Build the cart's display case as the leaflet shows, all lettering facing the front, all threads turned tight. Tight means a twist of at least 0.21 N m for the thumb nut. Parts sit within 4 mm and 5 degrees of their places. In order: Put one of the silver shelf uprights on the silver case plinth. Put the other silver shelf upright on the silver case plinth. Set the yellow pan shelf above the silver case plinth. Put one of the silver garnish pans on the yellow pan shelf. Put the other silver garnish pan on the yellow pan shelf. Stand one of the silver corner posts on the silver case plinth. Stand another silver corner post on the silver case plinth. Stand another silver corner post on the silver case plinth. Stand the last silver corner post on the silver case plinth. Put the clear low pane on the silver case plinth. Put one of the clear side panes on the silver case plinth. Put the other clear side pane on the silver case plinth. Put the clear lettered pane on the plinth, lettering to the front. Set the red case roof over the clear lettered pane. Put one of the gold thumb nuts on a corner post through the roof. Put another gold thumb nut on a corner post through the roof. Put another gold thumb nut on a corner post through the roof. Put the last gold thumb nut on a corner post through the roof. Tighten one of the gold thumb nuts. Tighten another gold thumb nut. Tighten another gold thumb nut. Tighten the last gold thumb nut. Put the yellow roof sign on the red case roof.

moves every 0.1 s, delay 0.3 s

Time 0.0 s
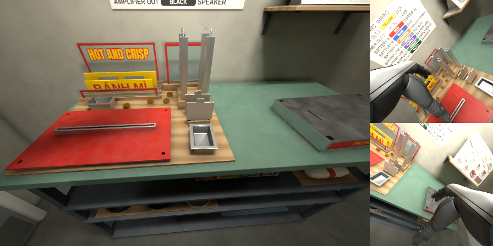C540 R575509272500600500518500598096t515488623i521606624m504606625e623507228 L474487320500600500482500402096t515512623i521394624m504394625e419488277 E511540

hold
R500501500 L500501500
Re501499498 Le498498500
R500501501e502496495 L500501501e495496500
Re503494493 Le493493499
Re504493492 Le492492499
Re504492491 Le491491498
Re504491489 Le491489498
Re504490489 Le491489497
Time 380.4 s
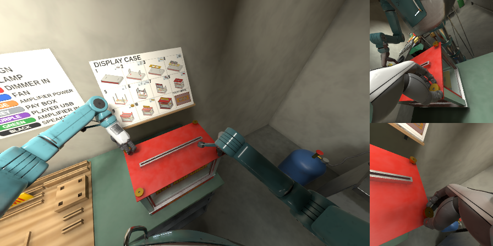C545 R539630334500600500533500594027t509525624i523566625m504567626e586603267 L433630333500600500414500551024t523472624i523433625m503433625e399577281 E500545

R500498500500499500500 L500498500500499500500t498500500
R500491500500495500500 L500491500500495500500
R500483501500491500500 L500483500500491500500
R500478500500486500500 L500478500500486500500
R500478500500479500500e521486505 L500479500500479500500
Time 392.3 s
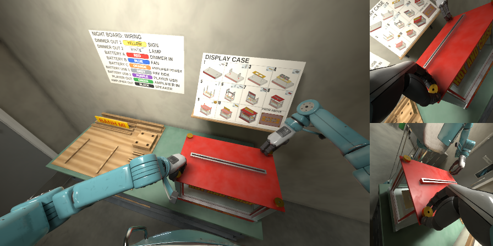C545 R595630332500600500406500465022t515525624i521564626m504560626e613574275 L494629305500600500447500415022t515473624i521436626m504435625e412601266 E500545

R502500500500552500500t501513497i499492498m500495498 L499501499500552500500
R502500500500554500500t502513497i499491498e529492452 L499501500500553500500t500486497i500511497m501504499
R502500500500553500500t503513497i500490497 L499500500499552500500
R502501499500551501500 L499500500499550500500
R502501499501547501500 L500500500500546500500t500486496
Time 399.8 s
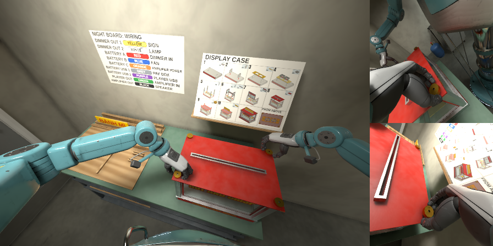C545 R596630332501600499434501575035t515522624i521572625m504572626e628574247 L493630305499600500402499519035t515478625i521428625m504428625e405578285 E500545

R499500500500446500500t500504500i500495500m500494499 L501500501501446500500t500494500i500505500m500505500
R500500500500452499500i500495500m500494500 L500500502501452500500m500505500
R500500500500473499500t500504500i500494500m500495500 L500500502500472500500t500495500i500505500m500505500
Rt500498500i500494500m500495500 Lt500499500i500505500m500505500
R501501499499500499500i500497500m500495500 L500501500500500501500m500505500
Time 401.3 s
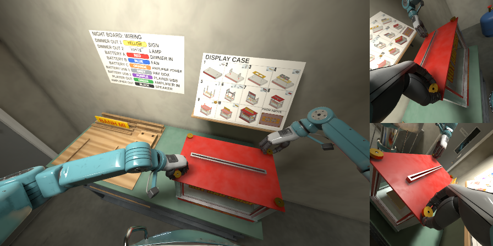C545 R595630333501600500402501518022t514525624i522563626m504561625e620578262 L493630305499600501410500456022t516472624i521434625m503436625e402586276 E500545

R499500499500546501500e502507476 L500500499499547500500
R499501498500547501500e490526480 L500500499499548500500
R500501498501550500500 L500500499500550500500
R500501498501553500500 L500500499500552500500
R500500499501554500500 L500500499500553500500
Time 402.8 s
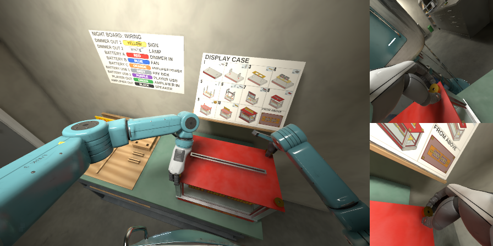C545 R596630332500600500575500566022t514525624i522564626m504561626e607599250 L493630305500600500520500598024t516474625i521435625m504436625e440570299 E500545

R499499500500447501500t500496500i500507499m500511499 L500500500500446500500t501504499i500496500m500494500
R499499501500448501500t501498500i499506499m500512499 L500500500500447499500t500503500i499497500
R500500501500450501500t501500500i499504500 L500500500500450499500t500501500i499498500m500497501e458503481
R501500501500453501500i499501500m500502500 L500500501500453499500
R502500501500455501500i500499500 L500501500500454500500
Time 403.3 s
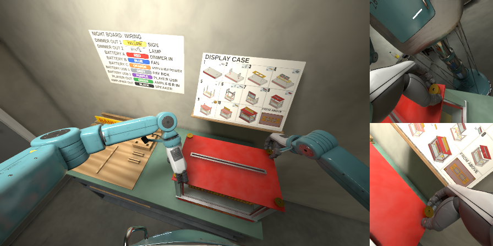C545 R596630332501600499502501600031t514521624i522569626m504566625e623584241 L493630304499600500442499581031t516477625i522430625m504432625e420574294 E500545

R500500500500453501500t500501500i500499500m500498500 L501500500500452500500e476512479
R498499500501449501500 L501500500500450499500t499500500e483522475
R498499500501447500500 L500500500500448499500
R499499500500446500500t500502500i500498500m500498500 L500500501500447500500t499496500i500503500m500503500
R499500500500446500500t500505500i500495500m500496500 L500500502500446500500t500494500i500505500m500506500
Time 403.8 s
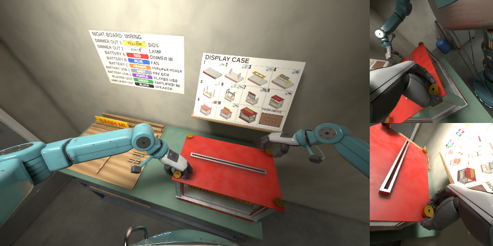C545 R596631332500600499424501565036t515521624i521572625m504573625e625577249 L493630305499600500400499506035t516478625i521428625m504428626e403577284 E500545

R499500500500449499500 L500500502501449500500t500494500
R500500500500468499500t500504500i500495500m500496500 L500500501501468500500t500494500i500505500m500506500
Rt500499500i500495500m500496500 Lt500499500i500505500m500506500
R500501499499500499500i500498500m500496501 Li500501500m500506500
Ri500501500m500496501 L500500500500501501500t501494498i500502499m500502499
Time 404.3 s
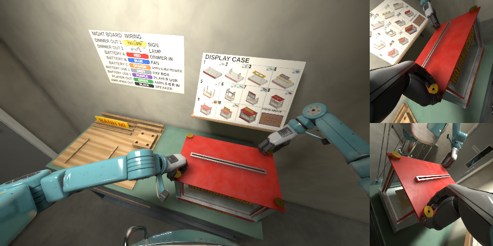C545 R595630332499600501403499475029t515525624i521568625m504569625e613577273 L493630305500600500437500422027t515474625i521432625m504433626e406592273 E500545

Ri500501500m500496500 Lt502487497i500505498m500502498
R501500500500503499500m500494500 L500501500500503500500t502482495i500509497m501504497
R500500500500520499500m500494500 L500500500500521500500
R501501500500540500500t500503499i500497499m500499499 L501500499500541500500
R502500500500551500500t501508499i500495499m500500499 L501500499499551500500i499509498m500505498
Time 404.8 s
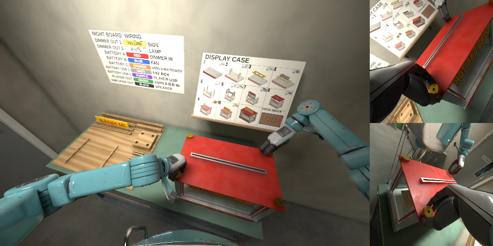C545 R595630332500600500406500466027t515524624i521567626m504564626e611576275 L493629305500600500445500416024t514474625i521434625m504436626e408594272 E500545

R502500500501554500500t501512498i500492498m500498498 L500500499499553500500
R502499500501554500500t502513497i499491498m501495498e525493452 L500500499500552500500
R502499500501553501500t502513497m501494497 L500500499500551499500
R500500500501551501500t502512497i499491497e512495466 L500500499499551500500
R499499500501549501500e497516472 L500500499499550500500
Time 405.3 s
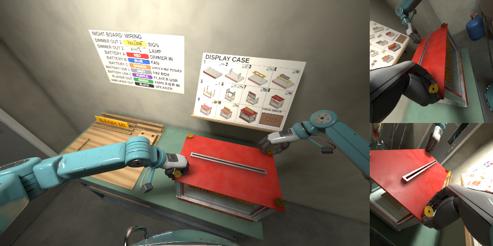C545 R596630332501600499406501533023t515526624i521565625m504563626e621579258 L493630305499600500404499471022t515473624i521434625m504436625e401581279 E500545

R499499500501550501500e483535478 L500500499499551500500
R500499499501553500500m500495498 L500500499500553500500
R500499499501555500500e470538498 L500500499500554500500
R500499500501555500500 L500500499500554500500
R500499500500555500500 L499500499500554500500
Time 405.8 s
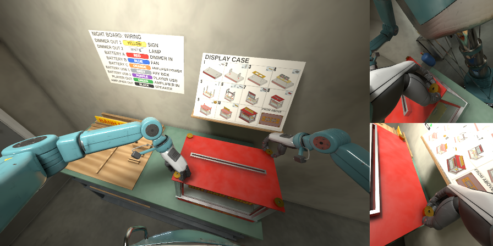C545 R596631332500600499470501595022t514526624i521565625m504562625e623584241 L493630305500600500419500559022t515472624i521434625m504436625e412574291 E500545

R500499500500554499500 L499500499500554500500
R500499500501539499500 L499500499500539501500
R499498500501518499500 L500499499501518501500
Rt504513497 Lt499485496i500510497
Rt504510498i500494499m500496499
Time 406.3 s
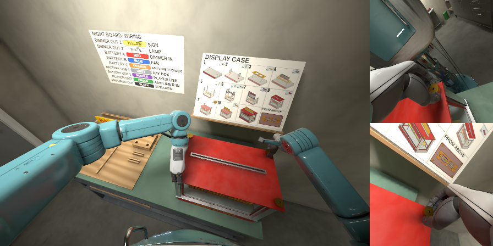C545 R596631332499600499564501577022t514526624i521565625m504562625e605601247 L493630305501600499505501600022t515473624i521434625m504436625e436571298 E500545

Rt503508498i500495499m500497499
Rt503509498
Rt502506499i499496499m500498499 Lt500490498i500506498m500503499
R500499500500501500500t500501500i500499500m500499500 Lt500498500i500501500m500501500
Rt500499500i500501500m500501500 Lt500501500i500499500m500499500
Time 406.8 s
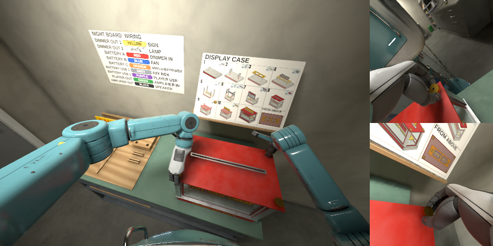C545 R596630332500600500575500566022t515526624i521565625m504562625e601603249 L493630305500600500521500598022t515473624i521435625m504436625e440570299 E500545

R499500501500500500500t500499500i500501500m500502500 L499500500t500501500i500498500m500498500
R499500500500492500500t500498500i500502500m500502500 L499500500500492500500t500501500i500498500m500497500
R500500500500473500500t500498500i500503500m500503500 L500500500500473500500t500502500i500497500m500497500
R500500500500456500500t501496500i500505500m500507500 L500500499500456500500t500504499i500496500m500494500e465507494
R500500500500448500500t501497500 L500500499500448500500
R500500500500446500500t501499500 L500500500500447500500t500502500
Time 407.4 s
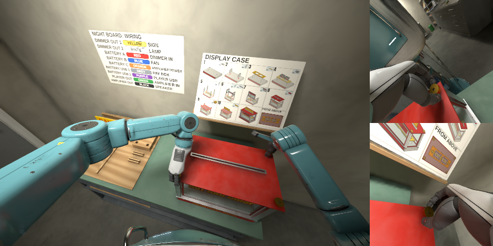C545 R596630332500600500572500569026t514524624i521567625m503564626e602603249 L493630305500600500516500599027t515475625i522433625m504434625e439570299 E500545

R500500500500446501500m501502500 L500501500500446499500
R500500500500446501500 L500501501500447499500e455505481
R500499500500448501500 L500500500500449499500
R501499501500451501500 L500500500500450500500
R501499501500451501500 L501500500499450500500e474511478
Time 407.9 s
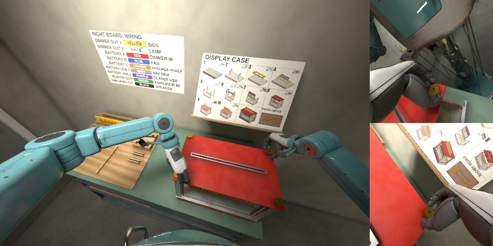C545 R595631332501600499490501599035t515521624i521572625m504571626e621588240 L493630304499600501432499573035t515479624i522429625m504428625e417575292 E500545

R500500501500449500500 L501500500499449499500e483521474
R499500500501447500500 L501500500500448499500
R498500500501446500500t500502500i500497500m500497500 L500500501501447500500t501496500i499502500m500502500
R499500500500446500500t500505500i500495500m500494500 L500500501500446500500t501493500i499505500m500505500
R500499500500449500500i500495500 L500500502500448500500
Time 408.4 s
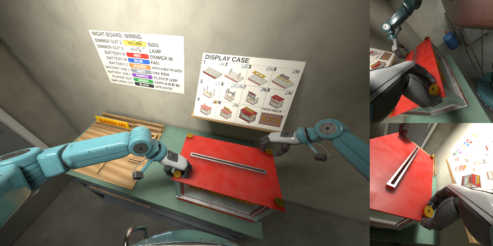C545 R596630333500600499414501551035t515521624i521572625m504572626e622581253 L493630304499600500401499489035t515479625i522429625m504428625e402580281 E500545

R500499500500467499500t500505500i500495500m500494500 L500500502501466500500t500494500i500505500m500505500
Rt500499500i500495500m500494500 L500500500501487500500t500499500i500505500m500505500
Ri500499500m500494500 Li500505500m500505500
Rm500494500 L501501500500501501500i500500499m500503500
Rt500502499i500498499m500499499 Lt501491498i500504499m500501499
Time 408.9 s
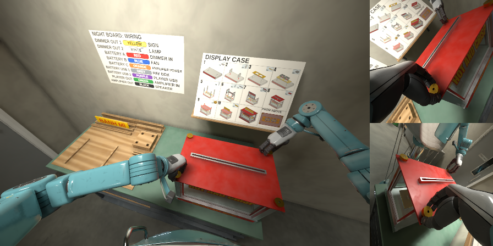C545 R595630332499600501406499467026t516525625i521567626m504566626e611577275 L493630305501600500444500417026t515475625i521433625m504433625e408595271 E500545

R501501500500502500500t500507499i500494499m500498499 L500501499500502501500t502485497i500507498m501502499
R501501500500519500500t500512498i499491498m500497498 L500501499500519500500t502481495i500510497m501503498
R501501500500539500500m500496498 L500501499499539500500m501505498
R502501500500550500500t501511498m500495498 L500500499499550500500i499511497m500505498
R502501500500554500500t503512497i500492498 L501500499499553500500
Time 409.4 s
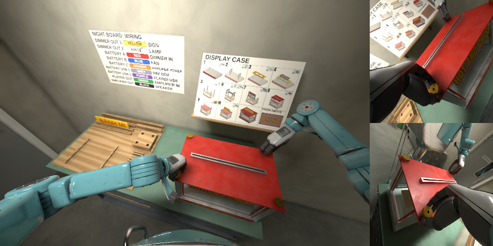C545 R595630332500600500406500467024t515524624i521565625m504561626e611578275 L493630305500600500445500417024t515474625i521434626m504435625e409595272 E500545

R502500500500554501500t503514497i500491497 L500500499500553500500t502484496
R501501499500552501500i500490497m500494498 L500500500500552499500
R500501499500551501500i499490497e511500464 L500500499499551500500
R499500499501551500500e496517470 L500500499499552500500
R500501499501553500500e485529477 L500500499499553500500
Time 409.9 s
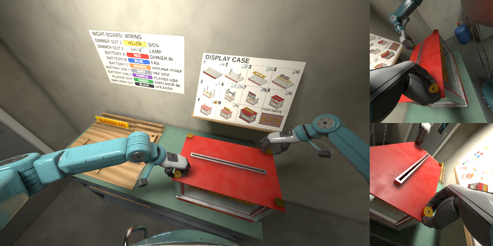C545 R596630333501600500413501550022t514526624i522564626m504561625e622581253 L493630305499600500401499487023t515472625i521434625m504435625e402579281 E500545

R500501499500554500500 L500500498500554500500
R500501499500554500500t504514496m501495498 L499500498500554500500
R500501499501555500500 L499500499500554500500
R499500499501555500500 L499500499500554500500
R499500499500554500500 L499500499500553500500
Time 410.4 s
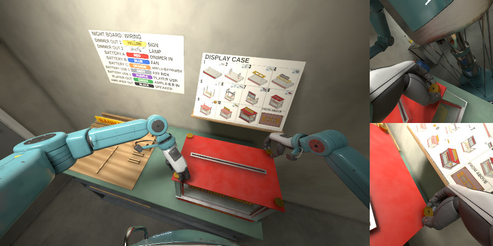C545 R596630333500600499490501599021t514526624i521564625m504561625e619589240 L493630305500600500433500574022t515473625i521435626m504436625e417574293 E500545

R498500500500540500500 L499500500500539500500
R498500500500519499500t503513497i499491497m500496498 L499500499501518501500t500485496i500509498m500503499
Rt502506499i500496499m500498499 L499500499501504501500t500493499i500504499m500502500
R498500500500498500500t501500500i500501500m500501500 L499500499500498500500t500501500i500499500m500499500
R498500500500482500500t500499500i500501500 L499500499500483500500
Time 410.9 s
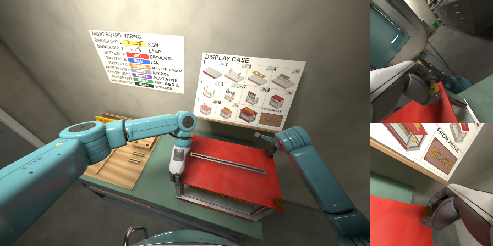C545 R596630332499600500573500569022t514525624i521563625m504561625e601604248 L493630305501600499517501599022t515473625i521435625m504436625e439571298 E500545

R499500501500463500500t500498500i500502500m500502500 L500501499501463500500t500501500i500498500m500498500e471505496
R499500500499451500500t500498500i500502500m500502500 L500501500501450500500t501501500i500497500m500497500
R499500500500447500500t500496500i500504500m500504500 L500500500500447500500t501503500i500496500m500496500
R499500500500446500500t500496500i500505500m500510500 L500500500500446500500t500505499i500495500m500494500
R500500500500446501500t501498500i500504500m500510499e530466499 L500500500500446499500t500503499e453507481
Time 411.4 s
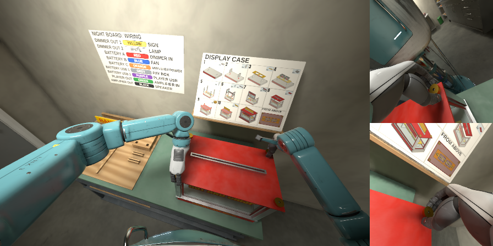C545 R596630332500600500555500583026t515523624i521566626m504563626e606601245 L493630304500600500495500600026t515476625i521434626m504435625e434572298 E500545

R500499501500447501500t501501500m500506500 L500500500500447499500t500501499i500498500
R501499501501448501500m500501500 L500500500500448499500t500499500
R501499501500449501500 L501500501500449499500
R500500501500449501500 L501500500500449499500e479515476
R499500501500448501500 L501500500500448500500e488525474
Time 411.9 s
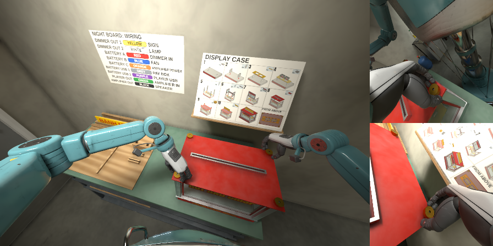C545 R595631332501600499461501592037t515520624i521571626m504573625e623585242 L493630304499600500414499551036t515480624i521428626m504429625e411576289 E500545

R498500500500447500500 L500500500500447500500
R499499500501446500500t500505500i500494500m500495500 L500500501500446500500t500494500i500506500m500505500
R499499500500445500500 L501500502500446499500
R500500500500458499500i500494500m500495500 L500500502501458500500i500506500m500505500
R500500500500480499500t500499500i500494500m500495500 L500500501501479500500t499500500i500506500m500505500
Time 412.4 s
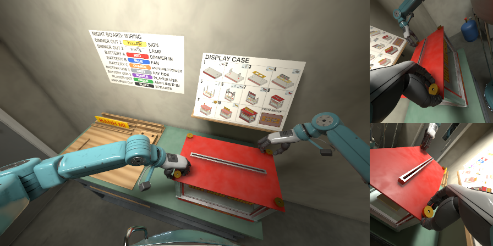C545 R595631333500600500403500522035t515521624i521571626m504572625e618581261 L493630304499600500409499459035t515479625i521428626m504428625e401585277 E500545

Ri500499500m500495500 Li500506500m500505500
R500500499500501499500m500495500 L500500500500501501500i500501500m500505500
Rm500494500 Lt501496499i500504499m500501500
R501501500500500500500m500495500 Lt501490498i500507498m501501499
R501501500500511500500t500501500i500497499m500499499 L499501499500511500500t501487497i500509497m501502498
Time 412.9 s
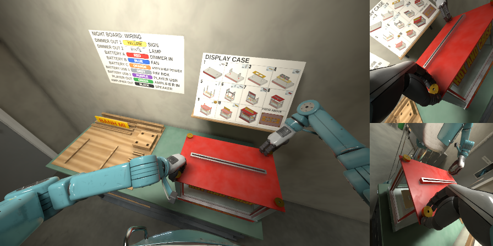C545 R595630332499600500406500465027t516524624i521566626m504565626e610578276 L493630305501600500446501416025t515476625i521435626m504435626e409596271 E500545

R501501500500532500500t500506499i500494498m500499498 L500501499500531500500
R501500500500547500500t500511498i499491498m500497498 L500501499500547501500t501488497i499510497m500504498
R502500500500553500500t501515497i499489497m500495498 L500500499499553500500t501487497i499511497m500505499
R501500500500554500500 L499500499499553500500t501486497i499512497
R501500500500553501500t503513497m500494498 L499500500499552499500t501485496
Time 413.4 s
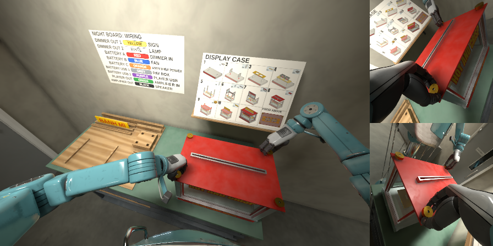C545 R595630332500600500401500486024t515524624i521565625m504562625e613580270 L493630305500600500429500429023t515474624i522436626m504436625e405592273 E500545

R501499500500552501500 L499500500499552500500m500505498
R500500500501552501500e502510467 L499500500500552500500
R500500499501552500500e490522474 L500500500500553500500
R500499499501553500500 L500500500499553500500
R500500499500554500500 L499500500500554500500
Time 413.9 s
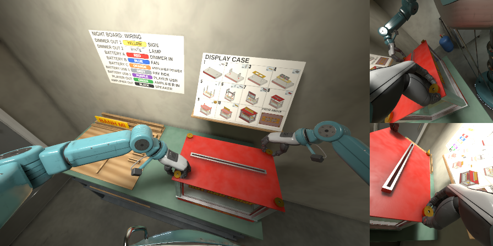C545 R596631333501600499432501573021t514526624i521564625m504561625e623582247 L493630305499600500401499517022t515473624i521436626m504436625e404577285 E500545

R499500499501555500500 L499500500500554500500
R499499499501555500500 L500500500500554500500
R499500499501555500500 L500500500500554500500
R499499500500547500500 L500500500500545500500
R498499500500526500500 L500500500501525500500
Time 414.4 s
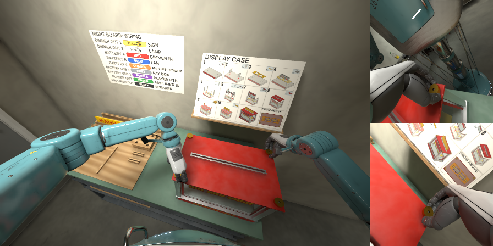C545 R596631332500600499521501598021t514526624i521564625m504560625e614596241 L493630304500600500460500591022t515473624i521436626m504436625e425574295 E500545

L500500500501508500500
hold
hold
R499499500500501500500t502508498i500494498m500498499 L500500500500501500500t501491498i500507498m500502499
Rt500501500i500499500m500499500 Lt500498500i500501500m500501500
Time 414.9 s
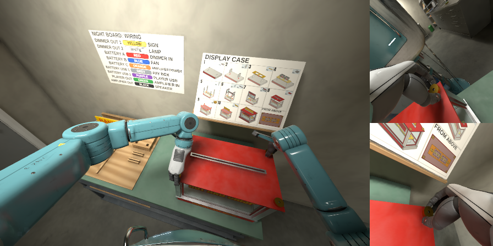C545 R596631332500600500575500566021t514526624i521564625m504560625e599605249 L493630305500600500520500598022t515474624i521436626m504437625e439571298 E500545

R498500500500500500500t500499500i500501500m500501500 L500500500500499500500t500501500i500499500m500499500
R498500500500495500500t500499500i500502500m500501500 L500500500500494500500t500501500i500499500m500498500
R499500501500477500500t500498500i500502500m500502500 L500500500500477500500t500502500i500498500m500498500e483502499
R500500501500458500500t500497500i500502500m500502500 L500501500501459500500t500502500i500497500m500497500
R499500500500449500500t501495500i500505500m500509500 L500500499500449500500t500505500i499492499m500494500
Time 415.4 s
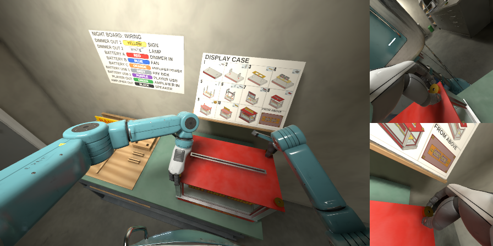C545 R596631332500600500575500566024t514524624i521566626m503562626e599605249 L493630305500600500519500598025t515475625i521435626m503436625e440571298 E500545

R499499500500447500500m501509500 L500500499500447500500t500503500
R500499500500446501500t501498500 L500500500500446500500t500501500i500496499e453508483
R501500500500446501500t501501500 L501500501500446499500m501498500
R501500501501447501500e518473511 L500500501500447499500i500501500
R501499501501449501500t500502500 L500501500500449499500
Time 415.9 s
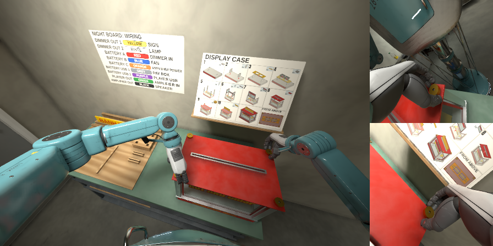C545 R595630332501600499504501600036t515520624i521571626m504571626e615595241 L493630304499600501443499582036t515479625i521427625m503429625e423575295 E500545

R500499501500449501500t500501500 L500500500500449499500
R500499500500448500500 L501500499499449499500e481519475
R499500500500447500500 L501500500499448500500
R499500500500447500500t500501500i500498500m500498500 L500501501500447500500t500497500i500501500m500501500
R499499500500446500500t500505500i500494500m500494500 L500500502501446500500t500494500i500505500m500505500
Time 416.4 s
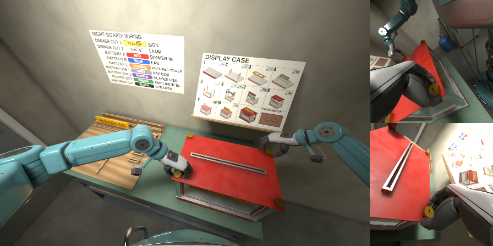C545 R596631333501600500420501560035t515521624i521571626m504572626e623582248 L493630305500600501400500500036t515479625i521428625m504428625e403578284 E500545

R499500500500447500500 L500500501501447500500
R500500500500464500500i500494500m500494500 L500499501501463500500t500495500i500505500m500505500
Rt500499500i500494500m500494500 Lt500499500i500505500m500505500
Ri500499500m500494500 Li500505500m500505500
R500500500500502499500m500494500 L500501500500502500500t500500499i501500500m500505500
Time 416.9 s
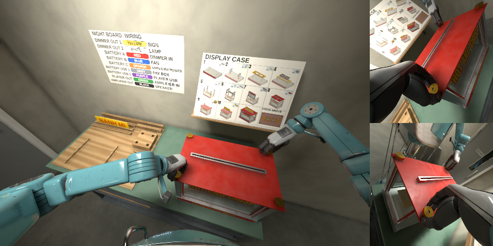C545 R595630332499600500405499470027t515524624i521566626m504567626e612579272 L493630304500600500441500419027t515474625i521432625m504432625e406593272 E500545

Rm500494500 L500501500499501500500t501494498i500503499m500500499
Rt500505499i500494499m500498499 L500501500499501501500t501488497i500506498m500501499
R501501500500516499500t500509498i499491498m500498498 L500501500500517501500t501487497i499507498
R501501500500537499500t501513497i499489497m500497497 L500500500500538500500m500503499
R502501500500550500500t502514497i499489497m500496498 L500500499500550500500
